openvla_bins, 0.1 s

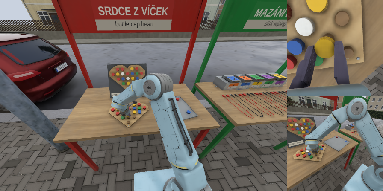R -115 156 765, 23 58 78, 77 39 -51, 30. Base. Camera 658, 0 -79 -62

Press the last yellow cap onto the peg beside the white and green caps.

128 128 128 128 128 128 0 128 128 128
